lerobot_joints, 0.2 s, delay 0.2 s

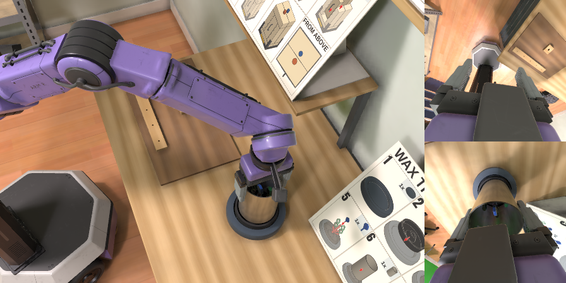R joints 149 42 -42 71 14 -70 -100, 372 -699 133, 0 0 -100, 92 -40 0, 89. L joints 128 5 75 76 94 110 -149, 462 -53 309, 0 0 -100, 0 -100 0, 94. Torso joints 730. Base. Camera -30 -946 1010, 39 39 -84, 71 -71 0
{"right_j1.pos": 149.2, "right_j2.pos": 41.9, "right_j3.pos": -41.8, "right_j4.pos": 70.8, "right_j5.pos": 13.5, "right_j6.pos": -69.8, "right_j7.pos": -100.3, "right_grip.pos": 95, "left_j1.pos": 127.9, "left_j2.pos": 5.4, "left_j3.pos": 75.2, "left_j4.pos": 76.4, "left_j5.pos": 93.6, "left_j6.pos": 109.6, "left_j7.pos": -149.2, "left_grip.pos": 100, "t1.pos": 730.4, "forward.pos": 0.0, "left.pos": 0.0, "turn_left.pos": 0.0}

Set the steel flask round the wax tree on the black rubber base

{"right_j1.pos": 147.7, "right_j2.pos": 43.0, "right_j3.pos": -41.0, "right_j4.pos": 71.2, "right_j5.pos": 12.7, "right_j6.pos": -67.4, "right_j7.pos": -101.1, "right_grip.pos": 84, "left_j1.pos": 127.9, "left_j2.pos": 5.5, "left_j3.pos": 75.2, "left_j4.pos": 76.6, "left_j5.pos": 93.6, "left_j6.pos": 109.5, "left_j7.pos": -149.2, "left_grip.pos": 100, "t1.pos": 730.6, "forward.pos": 0.1, "left.pos": 0.0, "turn_left.pos": 0.0}
